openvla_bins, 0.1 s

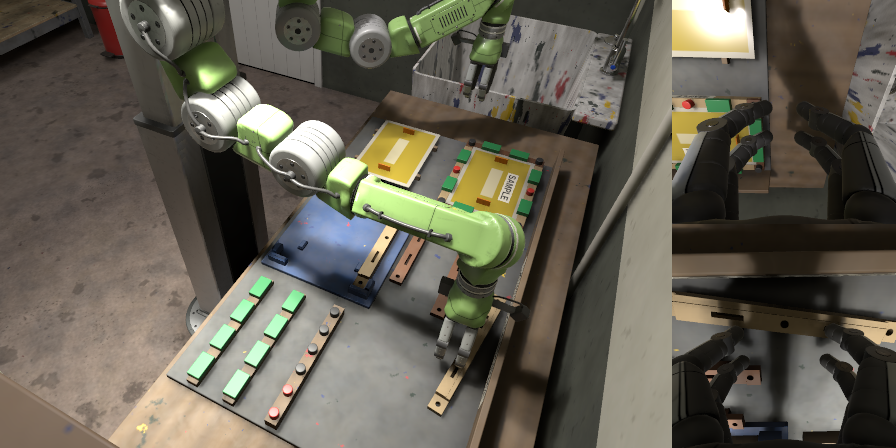R 221 200 872, 1 70 71, -44 64 -63, 83, tips 19 -49 146, 18 50 147, -18 49 146, -18 -48 147. L 363 -343 1244, 0 69 72, 45 -64 62, 24, tips 18 20 146, 18 -20 147, -18 -20 147, -18 20 147. Base. Camera 813, 0 -69 -72

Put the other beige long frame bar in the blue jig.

125 127 128 128 128 128 165 128 128 128 128 128 128 128 128 128 128 128 128 128 128 128 128 128 128 49 128 128 128 128 128 128 128 128 128 128 128 128 128 128 128
